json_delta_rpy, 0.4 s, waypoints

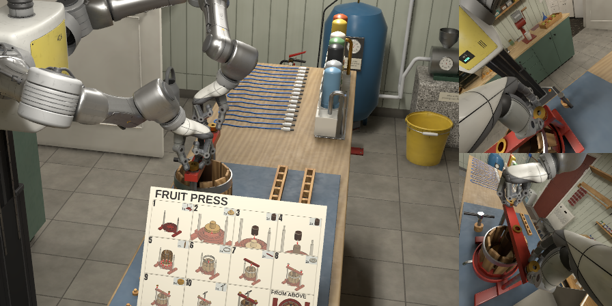R 536 -124 289, 0 0 -100, 72 69 0, 18, tips 16 34 133, 28 67 135, 6 69 135, -11 47 60. L 537 115 289, 13 2 -99, 99 -9 13, 16, tips 16 -35 133, 26 -71 136, 6 -62 134, -11 -47 60. Base. Camera 898 -1660 1110, -15 88 -45, 98 18 2

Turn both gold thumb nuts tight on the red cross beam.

{"right": {"position": {"x": 0.1, "y": 1.8, "z": 0.2}, "rotation": {"roll": 0.0, "pitch": -0.1, "yaw": -26.8}, "grip": 0.03, "thumb": {"thumb_x": 3.0, "thumb_y": 36.0, "thumb_z": -16.5}, "index": {"index_x": -4.6, "index_y": -18.5, "index_z": -7.1}, "middle": {"middle_x": -0.3, "middle_y": -19.9, "middle_z": -9.5}, "ring": {"ring_x": 0.0, "ring_y": 0.1, "ring_z": 0.0}}, "left": {"position": {"x": 0.6, "y": 4.0, "z": -0.1}, "rotation": {"roll": 0.2, "pitch": -0.4, "yaw": 0.1}, "grip": 0.01, "thumb": {"thumb_x": -6.0, "thumb_y": -29.8, "thumb_z": -11.9}, "index": {"index_x": -3.6, "index_y": 23.2, "index_z": -8.5}, "middle": {"middle_x": 1.0, "middle_y": 1.6, "middle_z": -0.4}, "ring": {"ring_x": 0.0, "ring_y": 0.7, "ring_z": 0.3}}, "base": {"forward": -0.1, "left": 0.0, "turn_left": 0.0}}
